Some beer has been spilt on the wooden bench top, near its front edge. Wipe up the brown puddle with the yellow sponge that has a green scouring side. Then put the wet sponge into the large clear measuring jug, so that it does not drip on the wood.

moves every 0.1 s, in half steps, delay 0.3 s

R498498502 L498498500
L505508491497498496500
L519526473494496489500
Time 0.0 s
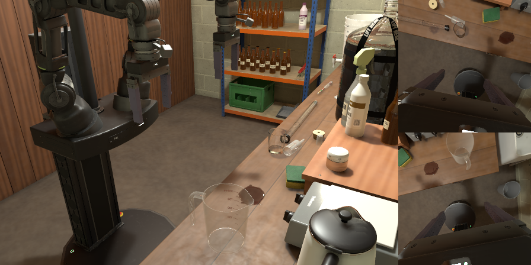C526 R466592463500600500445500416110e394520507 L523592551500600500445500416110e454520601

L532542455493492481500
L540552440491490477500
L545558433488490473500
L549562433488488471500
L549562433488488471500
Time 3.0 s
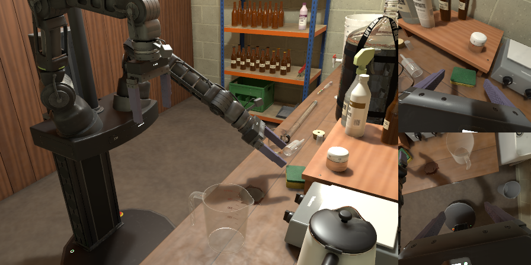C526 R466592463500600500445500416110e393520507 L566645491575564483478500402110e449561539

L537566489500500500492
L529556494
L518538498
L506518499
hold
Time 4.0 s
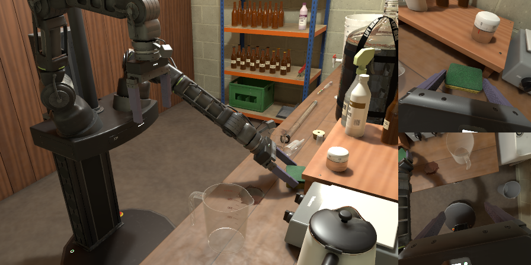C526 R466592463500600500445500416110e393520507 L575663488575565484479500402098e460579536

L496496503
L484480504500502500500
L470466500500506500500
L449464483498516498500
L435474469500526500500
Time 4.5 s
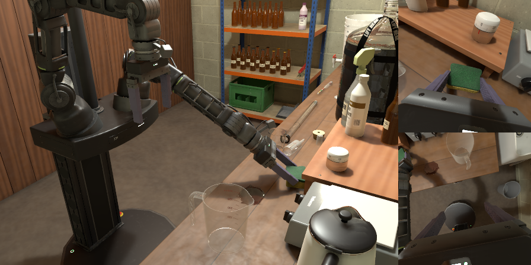C526 R466592463500600500445500416110e393520507 L575663489575565484479500402081e460579536

L433486455500530500500
L434498448500532500500
L439502450500530500500
L445502455500528500500
L457502466500522500500
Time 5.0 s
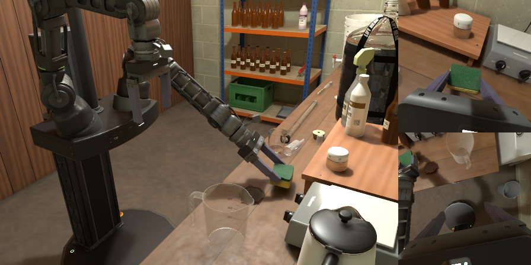C526 R466592463500600500445500416110e393520507 L560657481570564469459500409081e452566538

L471500478498514502500
L484500490
L496498499500502500500
L498498502
hold
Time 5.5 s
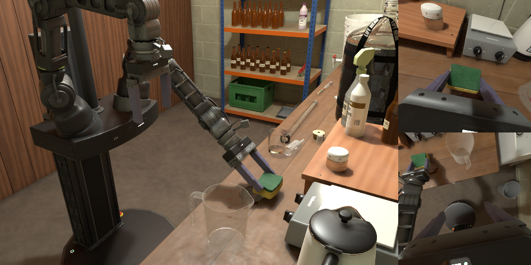C526 R466592463500600500445500416110e393520507 L548657471562564455442500419081e452561540

L500500502
L500518502
L497536505
L486532514
L471518524
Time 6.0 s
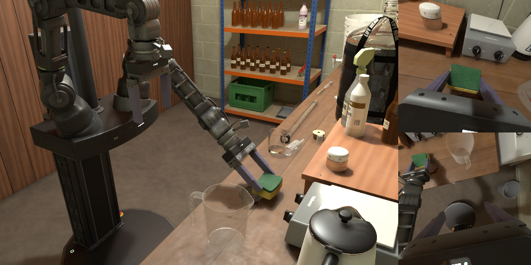C526 R466592463500600500445500416110e393520507 L548658470562564455442500419081e452561540

L460508532
L454504535
L452502533
L453502527
L454500504
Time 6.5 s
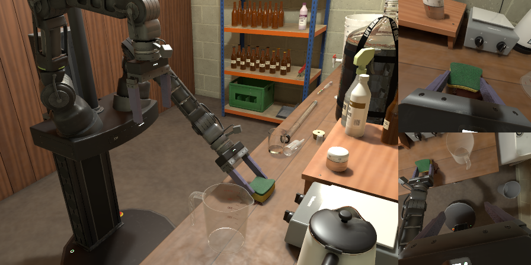C526 R466592463500600500445500416110e393520507 L542664475562564455441500419081e447563538

L457500480
L461502463
L465500454
L479500452
L498500454
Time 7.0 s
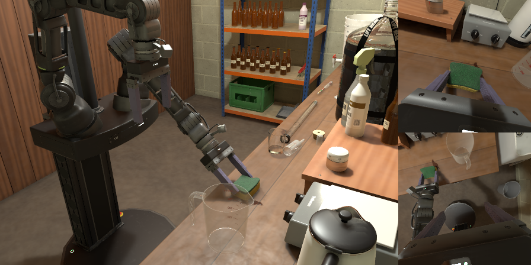C526 R466592463500600500445500416110e394520507 L530664476562564455442500419081e436561537

L521500459
L538500465
L544500468
L544496470
L541480474498502500500
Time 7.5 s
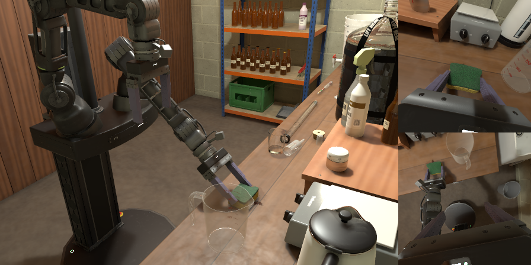C526 R466592463500600500445500416110e394520507 L530664464562564456442501419081e434566534

L536462483496506499500
L519454503489516495500
L497456523485526494500
L487458534483530494500
L485460534481530495500
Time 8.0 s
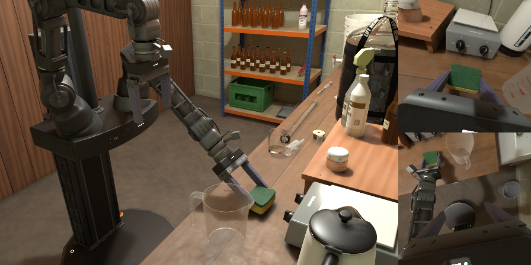C526 R466592463500600500445500416110e393520507 L540659457561563452439499421081e446568535

L485464534483530494500
L484468532485528494500
L487474526487522496500e533480532
L490482517492514497500
L495490509496508499500
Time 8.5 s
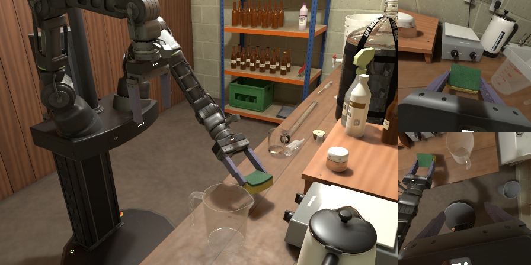C526 R466592463500600500445500416110e393520507 L537649466549550429420493441081e459552548

L499496504
hold
hold
R517504506505500491496 L495486507494508499500
R536510509512498484491 L491474511490516497500
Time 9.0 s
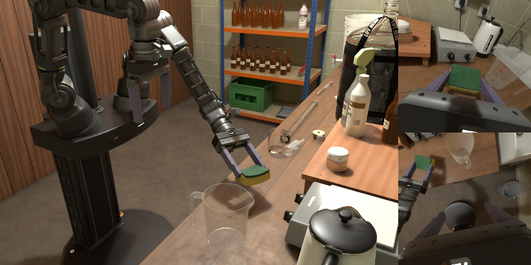C526 R466592463500600500445500416110e393520507 L536646469542546422414492449081e464548553

R552514513517498477500 L490466517485522496500
R563514518518498471487 L487460520483528496500
R567514517520498469500 L485456522481530495500
R569514519522498469494 L483454523481532495500
R569514517522498469500 L483456525481532495500
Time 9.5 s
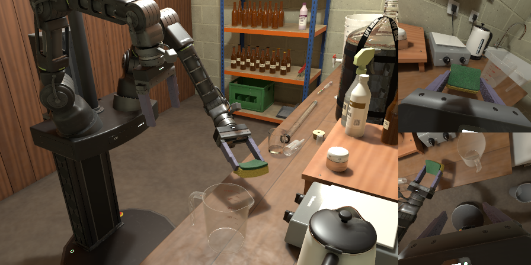C526 R475595465513599510447515417097e395520505 L534640471532538413408490461081e468547557

R569512517522498469495 L483456525481532495500
R569512517522498469500 L483456525481532497500
R567512517522498469494 L483454525481530497500
R567512517522498467500 L481454527481530495500e537514531
R567510515522498467496 L481456527481532495500e541518537
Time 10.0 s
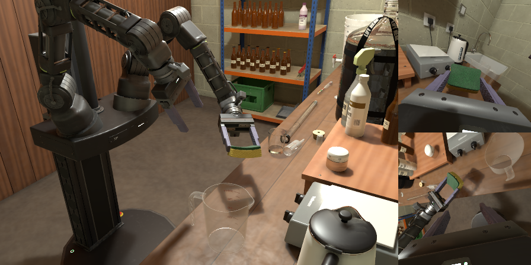C526 R494599469539587530457546422085e400524500 L530628477506521402401491491081e478547566

R563510516520498469500 L485458526483530494500e541522537
R558510514519498473500 L485462524483528496500e540522543
R546506512515500478500 L489468520486522498500e536520543
R529502508510500484500 L492478515492514497500e527516537
R513500506505500491500 L495486507496506499500e515508520
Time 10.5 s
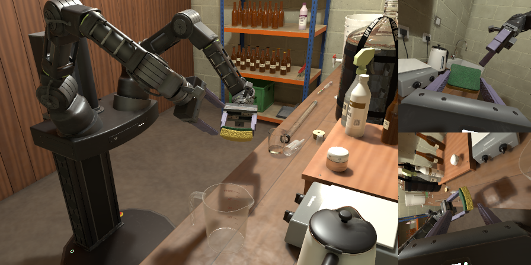C526 R512603473559566546475570433075e408530492 L525617484479505402402496521081e487550575

R502500502501500496497 L496494503498502500500
hold
hold
hold
hold
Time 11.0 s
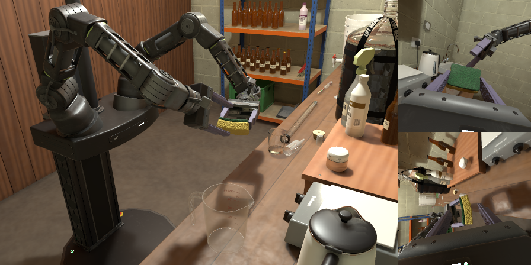C526 R518604474565557550483576437075e412534489 L524613486470500405405498530081e493553582

hold
R498498502
hold
hold
hold
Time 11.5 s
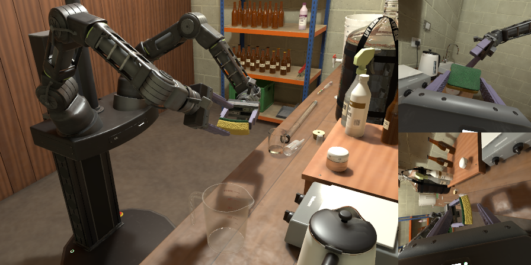C526 R518604474565556550483576437072e412534489 L524613486470500405405498530081e493553582

hold
hold
R496496503 L498498500
hold
hold
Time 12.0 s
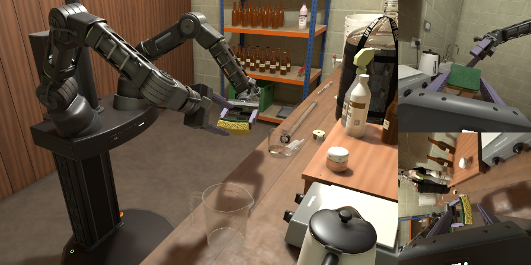C526 R518604475565556550483576437072e412534489 L524613486470500405405498530081e493553582

hold
R506510511504506497495
R517524520506512497488
R526528527504510497500
R532528528502506498470
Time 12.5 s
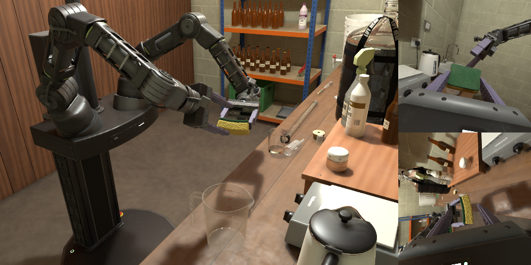C526 R518604475566556550482576438072e412534489 L524613486470500405405498530081e493553582

R529524522
R521518517
R509506509
hold
hold
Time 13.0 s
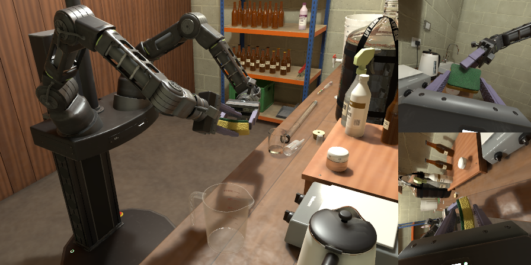C526 R526612481570554548480578441044e415535489 L524613486470500404405498530081e493553582

R498498500500500500484
hold
hold
hold
hold
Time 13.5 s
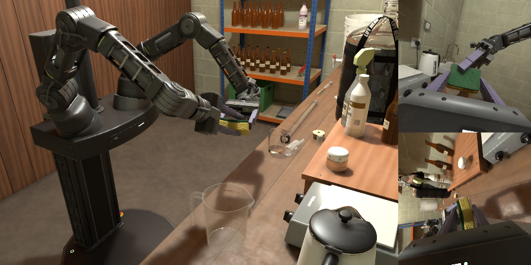C526 R527612482570554548480578441042e416536490 L524613486470500405405498530081e493553582

hold
L498498500500500500524
hold
R498498502
hold
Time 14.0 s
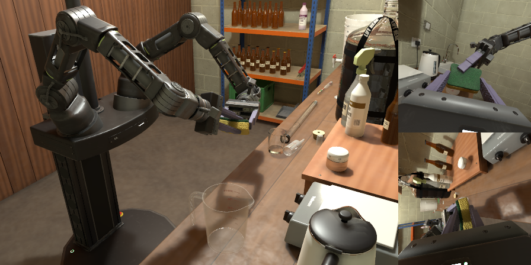C526 R527613482570554547480578441027e416536490 L524613486470500404405498530081e493553582

hold
hold
hold
hold
R494496499 L499498504
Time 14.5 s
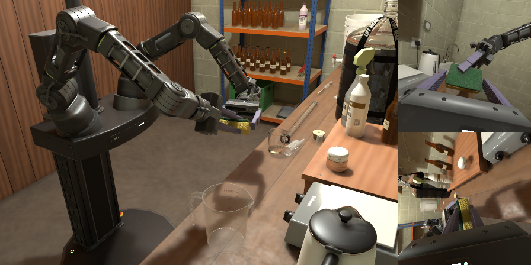C526 R527612482570554548480578441027e416536490 L524613486470500405405498530105e493553582

R478482487 L503498520
R461472469496500501500e480486503 L507498537500500498505e510500531
R466478442485500506500 L510496555e515498552
R477494424474500514500 L510496569e514496561
R493508416468500519500 L498492575e507488564
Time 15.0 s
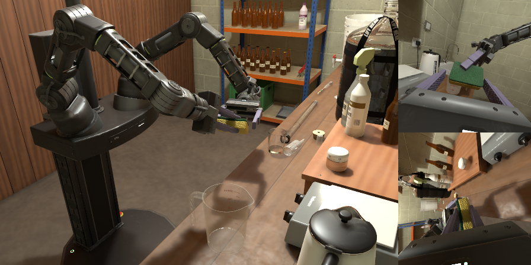C526 R524610479570554547480578441027e414535489 L525613489470500404404498530105e493553583

R503516417468500519500 L480488577e497480563
R504518411466502517500 L468486575e488474562
R499516403466502517500 L461484570e484474559
R492514396466500517500 L462484564e484478557
R489516389468502517500 L467486555e485484555
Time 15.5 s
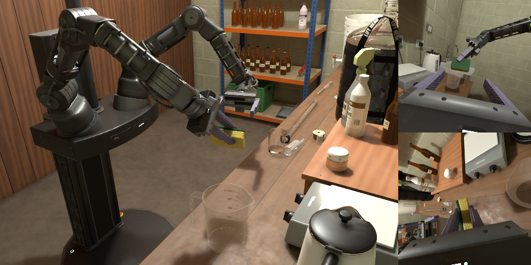C526 R521611458561573531471557423027e417536491 L524612508471500404404499529110e495549600

R485514389470502514500 L475490540e489490540
R482510398473500512500 L481492527e493496523
R485506419481500509500 Le497500510
R490504445487502506500 L494498503
R494502473492502503500
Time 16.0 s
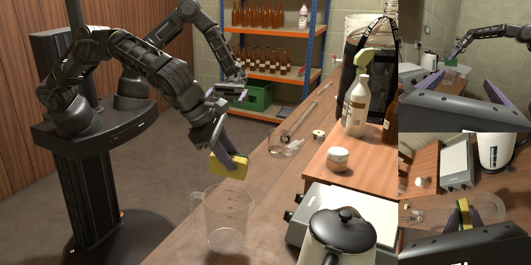C526 R519615429548587506464527411027e427548487 L516609523471500404404499529110e490543615

hold
hold
hold
R497524505496500503500
R495554509493500505500
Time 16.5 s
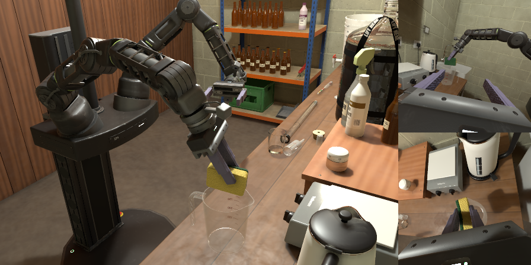C526 R517616419545589499462518409027e430555482 L515608523470500404404499530110e489543616

R497572508491500505500
R496580503489500506500
R498586502489500506500
R498584502489500506500
R498572500491500505500
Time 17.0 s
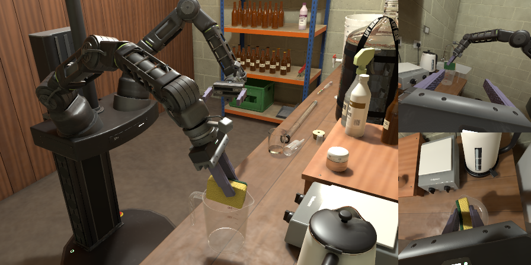C526 R517629420542591494462511408027e431554485 L515608523470500404405499530110e489543616

R498558500493500505500
R496544501495500505500
R496532501496500503500
R498518500
hold
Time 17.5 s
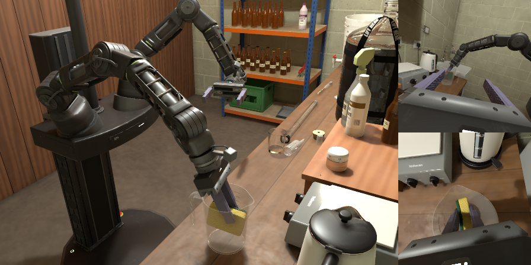C526 R517649420537592486462502408027e436559487 L515608523470500404404499530110e489543616

hold
hold
R496498501500500500517
hold
hold
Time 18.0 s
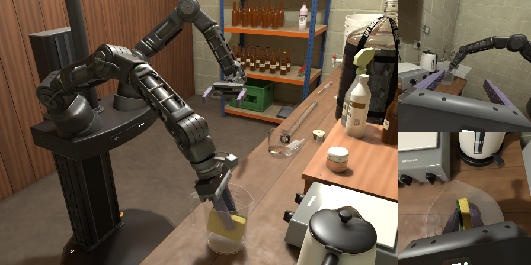C526 R517653420536592485462500408027e437561487 L515608523470500404404499530110e489543616

hold
R498498502
hold
hold
hold
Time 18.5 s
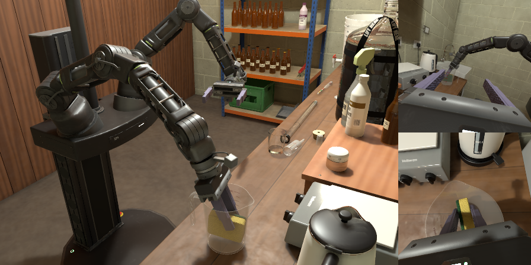C526 R517653420536592485462500408039e437561487 L515608523470500404404499530110e489543616

R498482500e503498504
R498456500504500497500e494488503
R498430500507500493505e485478496
R496410501511500492500
R498396500513500492512
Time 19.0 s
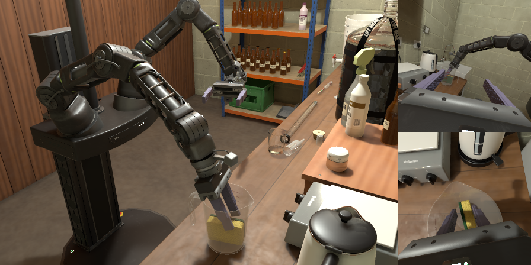C526 R517650420536592486462501408044e437561488 L515608523470500405405499530110e489543616

R496392499513500492500
R483402510511500492504
R460420530509500495500
R442436544
R430454552e446422546
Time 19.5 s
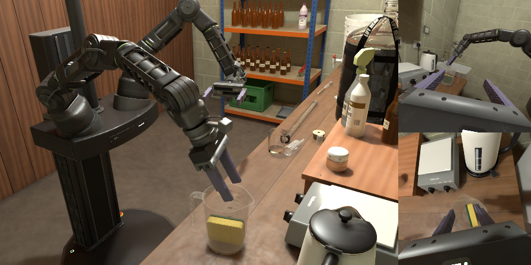C526 R516624420543590495462513408059e431554485 L515608523470500404405499530110e489543616

R436472549e449436543
R453484537
R470490520
R485496510
hold
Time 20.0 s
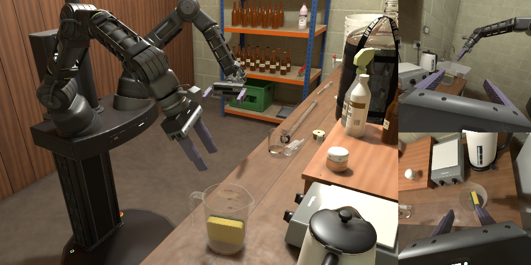C526 R501611432545589498462516409060e417534494 L515608524470500405405499530110e489543616

hold
hold
hold
hold
hold
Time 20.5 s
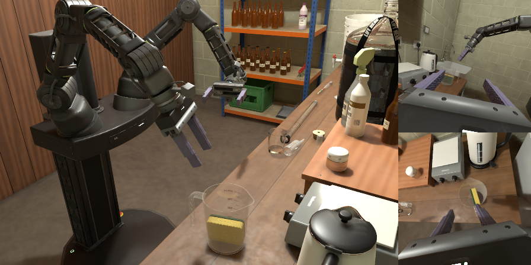C526 R499610433544590498462516409060e413531496 L515608523470500405405499530110e489543616

hold
hold
hold
hold
hold
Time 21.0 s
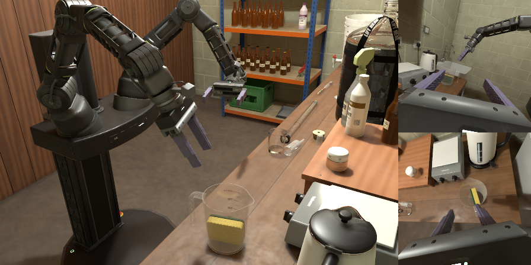C526 R499610433544590498462516409060e413531496 L515608523470500404405499530110e489543616

hold
hold
hold
hold
hold
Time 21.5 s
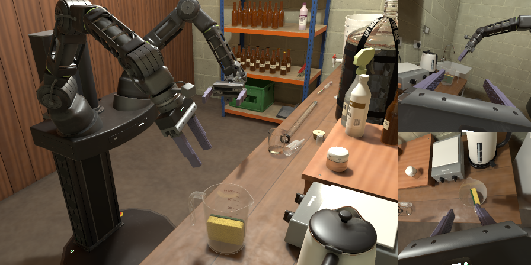C526 R499610433544590498462516409060e413531496 L515608523470500404405499530110e489543616

hold
hold
hold
hold
hold
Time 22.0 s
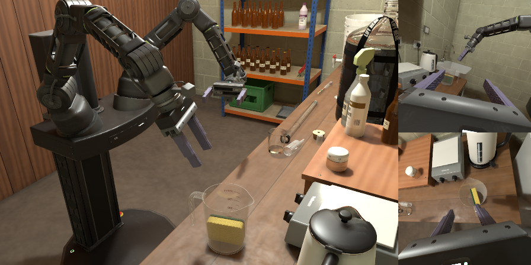C526 R499610433544590498462516409060e413531496 L515608523470500404405499530110e489543616

done
